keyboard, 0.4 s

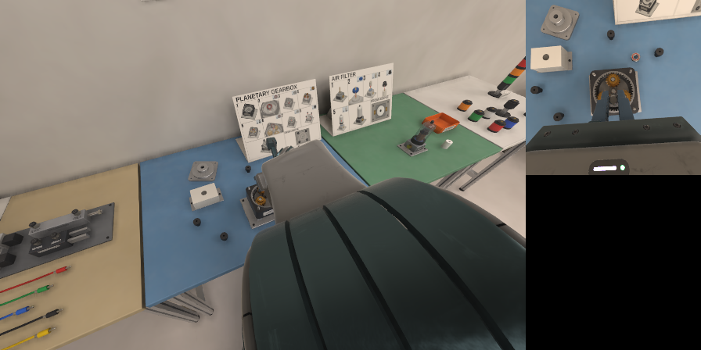R 18 511 394, -19 87 46, 92 -1 40, 14. Base. Head 26 50. Camera 690, 0 77 64, 100 0 0

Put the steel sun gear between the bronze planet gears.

> a3 f3 w7 e3 x13
